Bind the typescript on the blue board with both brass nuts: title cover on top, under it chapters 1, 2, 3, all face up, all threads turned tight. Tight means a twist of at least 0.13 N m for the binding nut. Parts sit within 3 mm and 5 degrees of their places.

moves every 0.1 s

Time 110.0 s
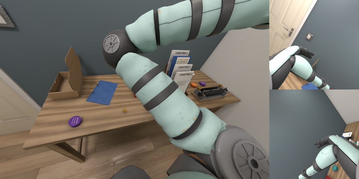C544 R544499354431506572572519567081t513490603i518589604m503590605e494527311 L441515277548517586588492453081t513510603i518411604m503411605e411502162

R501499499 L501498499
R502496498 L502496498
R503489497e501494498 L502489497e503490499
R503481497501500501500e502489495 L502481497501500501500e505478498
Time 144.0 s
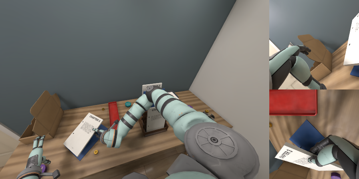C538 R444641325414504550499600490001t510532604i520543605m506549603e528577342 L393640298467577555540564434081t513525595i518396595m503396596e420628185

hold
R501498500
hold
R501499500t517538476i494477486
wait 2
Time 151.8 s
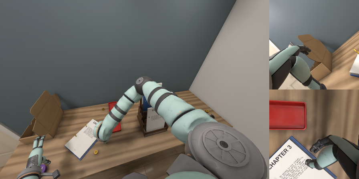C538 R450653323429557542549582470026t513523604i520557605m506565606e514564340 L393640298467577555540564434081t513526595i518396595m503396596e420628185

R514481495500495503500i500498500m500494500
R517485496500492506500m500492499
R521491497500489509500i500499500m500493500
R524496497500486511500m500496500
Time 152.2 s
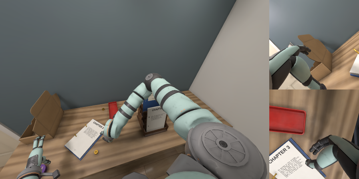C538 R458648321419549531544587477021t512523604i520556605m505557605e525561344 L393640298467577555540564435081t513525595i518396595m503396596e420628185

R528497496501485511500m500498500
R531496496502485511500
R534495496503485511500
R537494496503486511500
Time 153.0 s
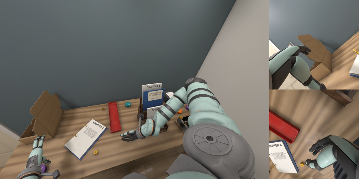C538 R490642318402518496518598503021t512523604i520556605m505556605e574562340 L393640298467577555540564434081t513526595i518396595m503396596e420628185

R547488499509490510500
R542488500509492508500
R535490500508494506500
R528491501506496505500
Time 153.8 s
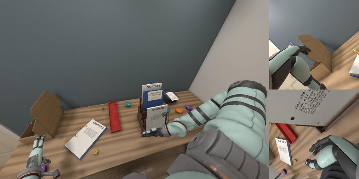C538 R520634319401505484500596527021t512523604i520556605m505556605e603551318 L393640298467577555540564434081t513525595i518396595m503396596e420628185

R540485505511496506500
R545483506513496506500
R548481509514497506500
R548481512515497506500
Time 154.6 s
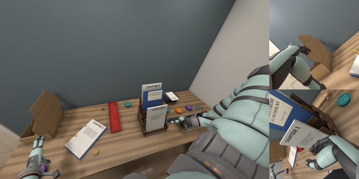C538 R559619333403498476483574565021t512523604i520556605m505556605e602533312 L392640298467577555540564434081t513525595i518396595m503396596e420628185

R534481532519500505500
R529481536519500504500
R523481541519500504500
R516482545519499503500
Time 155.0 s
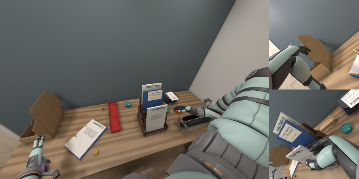C538 R571611349404500474478553582021t512523604i520556605m505556605e603535312 L392640298467577555540564434081t513525595i518396595m503396596e419628185

R509484548518499502500
R503486551517499502500
R496487552516499501500
R490488551515499501500
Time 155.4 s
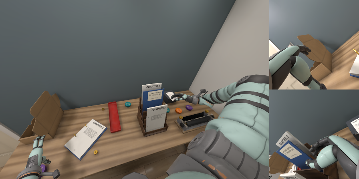C538 R571606371405505470474532591021t512523604i520556605m505556605e603543315 L392640298467577555540564434081t513526595i518396595m503396596e419628185

R485491544513499501500
R481493533509500500500
R476495517506501500500
R475496503503501500500
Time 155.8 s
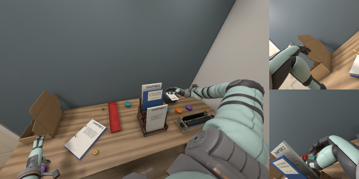C538 R563605382405508470472521594021t512523604i520556605m505556605e602551319 L392640298467577555540564434081t513525595i518396595m503396596e419628184

R480497496
R488498496
R494498498
hold
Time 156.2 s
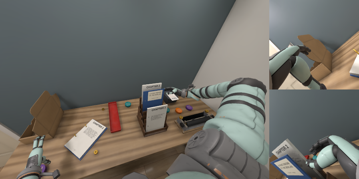C538 R558604382405509470473521594021t512523604i520556605m505556605e602549319 L393640298467577555540564434081t513525595i518396595m503396596e420628185

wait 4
R499498498
hold
R499498498
hold
R500498498
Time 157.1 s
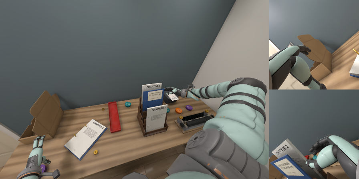C538 R558604382405509471473521594021t512523604i520556605m505556605e602548319 L392640298467577555540564434081t513525595i518396595m503396596e420628185

hold
R498498498
R495498497
R491498496
R487498495501500500500
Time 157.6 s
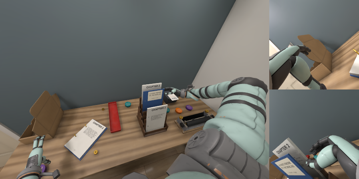C538 R556604381405509471473521594021t512523604i520556605m505556605e602548319 L392640298467577555540564434081t513525595i518396595m503396596e419628185

R486498495
R488498495
R491498494
R492497493
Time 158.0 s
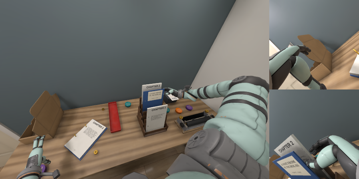C538 R551604379405509471473520594021t512523604i520556605m505556605e602546318 L392640298467577555540564434081t513526595i518396595m503396596e420628185

R493497493
R494497492
R495497492
R496497493
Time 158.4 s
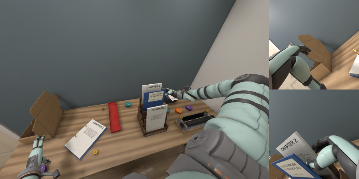C538 R548604376405509471473520594021t512523604i520556605m505556605e602544318 L392640298467577555540564434081t513526595i518396595m503396596e420628185

hold
R499498497
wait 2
Rt500501501i500497500m500497500
Rt500503501i500495500m500495500
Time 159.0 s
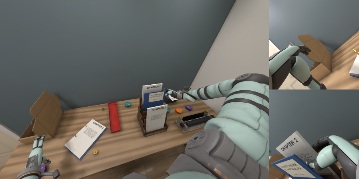C538 R548604376405509471473520594020t512523604i520555605m505556605e602544317 L392640298467577555540564434081t513526595i518396595m503396596e420628185

Rt500504500i500495500m500495500
Rt500506500i500494500m500495500
Rt500506500i500494500m500495500
Rt500505500i500494500m500494500
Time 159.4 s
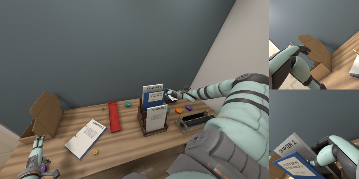C538 R548604376405509471473520594010t513527605i520550606m506551606e602544317 L392640298467577555540564434081t513525595i518396595m503396596e420628185

Rt500505500i500494500m500494500
Rt501507498i499496499m500497499
Rt503522490i497490495m499491494
Rt505535480i496484491m498485490
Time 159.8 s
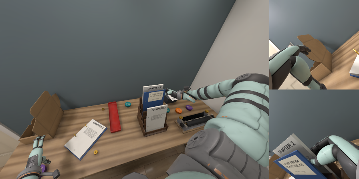C538 R548604376405509471473520594003t513530605i520546606m506547606e602544317 L392640298467577555540564434081t513525595i518396595m503396596e420628185

R499498499t506537477i495482489m498483488
R498496499500500499500i496480490m498482489
R497494499501499498500t506535479i497480490
R494488499502499496500
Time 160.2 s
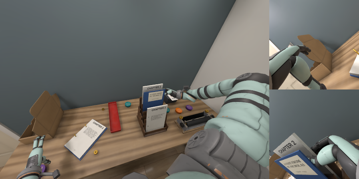C538 R547603376405510470472520594002t512532604i520546605m505547605e602543317 L392640298467577555540564434081t513525595i518396595m503396596e419628185

R491482499502499494500i495481490
R489477499502498493500
R489472500502498493500
R489467502502499493500
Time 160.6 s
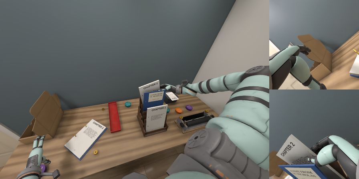C538 R543594376407521469473520594002t512532604i520545605m505547605e601534314 L392640298467577555540564434081t513526595i518396595m503396596e420628185

R490463503502499494500
R491461504501499496500
R493459505501499497500e500487490
R495458506e500489491
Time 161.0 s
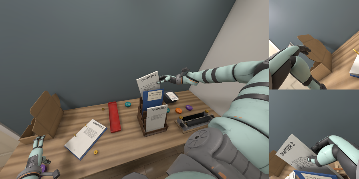C538 R539579378410528468473520594002t512532604i520546605m505547605e600526309 L393640298467577555540564434081t513525595i518396595m503396596e420628185

R496456506
R497456506500500500500
R497456506
R496456506500500500500
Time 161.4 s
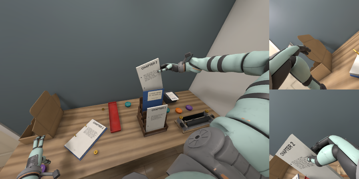C538 R537560382410529468473520594002t512532604i520545605m505547605e599521306 L393640298467577555540564434081t513525595i518396595m503396596e420628185

R496456507
R497458506500500500500
R497461505
R497470504501500500500e495495502
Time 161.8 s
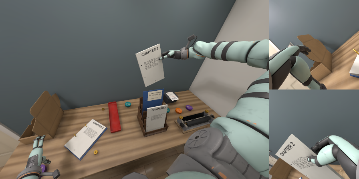C538 R536543385410530467473521594002t512532604i520546605m505547605e597518306 L393640298467577555540564434081t513525595i518396595m503396596e420628185

R498480502e494494502
R499489500e496496501
hold
hold
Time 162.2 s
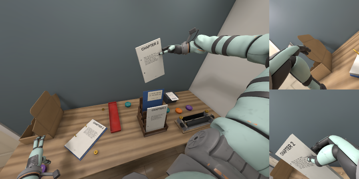C538 R536538386411531468473520594002t512532604i520545605m505547605e596516306 L393640298467577555540564434081t513525595i518396595m503396596e420628185

hold
R499500496498501502500
R498501494495502504500
R497504491492503507500
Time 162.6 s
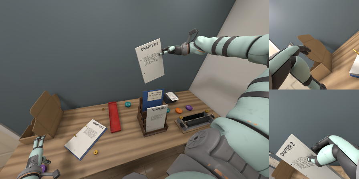C538 R535539385409527468474523594002t512532604i520546605m505547605e596516306 L392640298467577555540564434081t513526595i518396595m503396596e420628185

R495507489489505509500
R494508487488506510500
R493508487487506511500
R492508487486505511500
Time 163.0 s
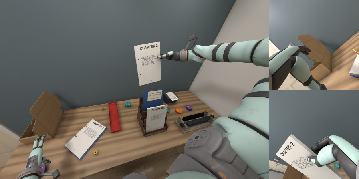C538 R532542381404508473477535591002t512532604i520545605m505547605e597514302 L392640298467577555540564434081t513525595i518396595m503396596e420628185

R492509487486505511500
R491509487486505510500
R490509487486505510500
R489508487486504510500
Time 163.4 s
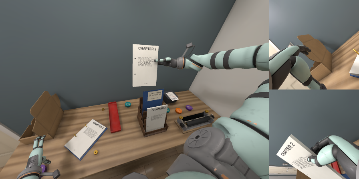C538 R529547377403487481477551583002t512532604i520545605m505547605e598514300 L392640298467577555540564434081t513525595i518396595m503396596e420628185

R488508487486504510500
R486508487485503510500
R486509487485503510500
R484509487485503509500
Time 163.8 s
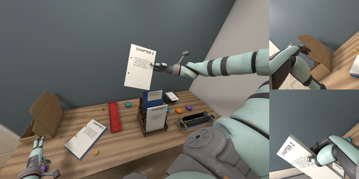C538 R523551372405469491473564571002t512532604i520545605m505547605e599515300 L393640298467577555540564434081t513526595i518396595m503396596e420628185

R483509487485502509500t507535478i495480489m499483490
R482509487485501509500
R480509488484501508500
R477510488484500508500
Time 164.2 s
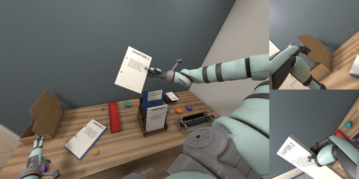C538 R515555368410457503465576555002t512532604i520545605m505547605e600518302 L393640298467577555540564434081t513526595i518396595m503396596e420628185

R476510488484500508500
R473511488484499507500
R470512488484498507500
R467514488483497506500
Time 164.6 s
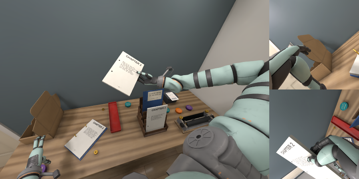C538 R505560364415450512457582538002t512532604i520545605m505547605e600526310 L393640298467577555540564434081t513525595i518396595m503396596e420628185

R464517487483496505500
R460519487484495503500
R458521487485495502500
R458524486487496500500
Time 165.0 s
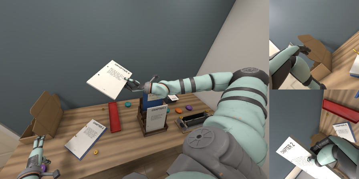C538 R487570359417449521450586511002t512532604i520545605m505547605e597543322 L393640298467577555540564434081t513526595i518396595m503396596e420628185

R458526485489496498500e475534529
R460527483491496496500
R461529483493497494500
R464532482494498492500
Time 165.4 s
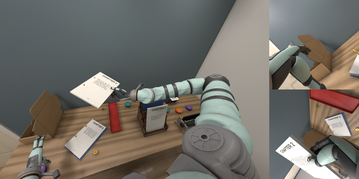C538 R471581353414455523453588497002t512532604i520545605m505547605e585554334 L393640298467577555540564434081t513526595i518396595m503396596e420628185

R468533481495500491500
R471535480496502490500
R474536479497503489500
R476537477498505488500
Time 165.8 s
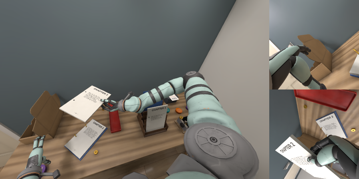C538 R455600344408470527467594491002t512532604i520545605m505547605e566556343 L393640298467577555540564434081t513526595i518396595m503396596e420628185

R478538476498506487500
R481538475498508487500
R483538474498509487500e447516503
R485539474499510488500e448521498
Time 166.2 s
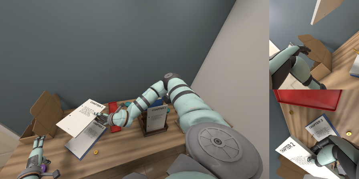C538 R447618334408489538485598491002t512532604i520545605m505547605e544562346 L393640298467577555540564434081t513526595i518396595m503396596e420628185

R487537476499510489500
R491532481499507491500
R496527488499505495500
R499523495
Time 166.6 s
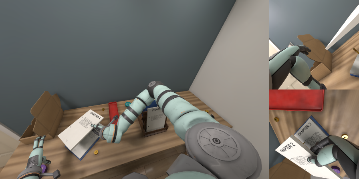C537 R443634326412501548497600492002t512532604i520545605m505547605e529572343 L393640298467577555540564435081t513526595i518396595m503396596e421628185

R501519498
R501512499500500500500
R501507499
R501503500
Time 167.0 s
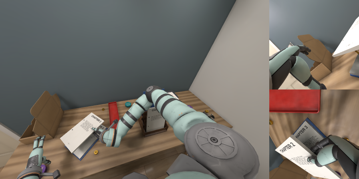C538 R442641326413502549498600491002t512532604i520545605m505547605e528578342 L393640298467577555540564434081t513526595i518396595m503396596e420628185

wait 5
R501498500
hold
hold
hold
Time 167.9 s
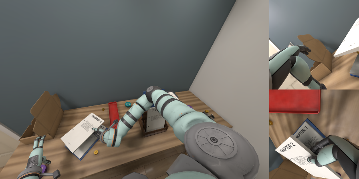C538 R443641326413502548498600491002t512532604i520545605m505547605e528578342 L393640298467577555540564434081t513525595i518396595m503396596e420628185

R501504500498498501500
R502510501496496501500
R502512502495495500500
R502511501495494500500t508536477i495480489
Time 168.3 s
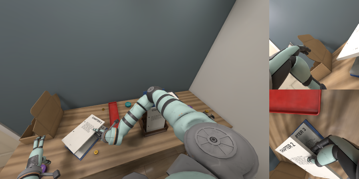C538 R443645327410504544498599486002t512532604i520545605m505547605e530578342 L393640298467577555540564434081t513526595i518396595m503396596e420628185

R501505501
R501500500
hold
hold
